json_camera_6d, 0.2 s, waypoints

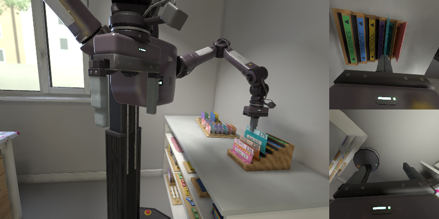R -61 5 291, -5 98 19, -55 14 -83, 110. L 467 104 854, -4 98 19, -99 -1 -15, 0. Base. Camera 1198, 4 -98 -19
{"right": {"position": [-0.061, 0.005, 0.291], "rotation": [0.836, 0.143, -0.530, -0.547, 0.137, -0.826], "gripper": 0.110}, "left": {"position": [0.467, 0.104, 0.854], "rotation": [0.143, 0.198, -0.970, -0.989, -0.013, -0.149], "gripper": 0.000}, "base": [0.000, 0.000, 0.000]}

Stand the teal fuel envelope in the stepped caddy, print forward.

{"right": {"position": [-0.061, 0.006, 0.291], "rotation": [0.836, 0.143, -0.531, -0.548, 0.136, -0.826], "gripper": 0.110}, "left": {"position": [0.467, 0.121, 0.857], "rotation": [0.143, 0.198, -0.970, -0.989, -0.011, -0.148], "gripper": 0.000}, "base": [0.000, 0.000, 0.000]}
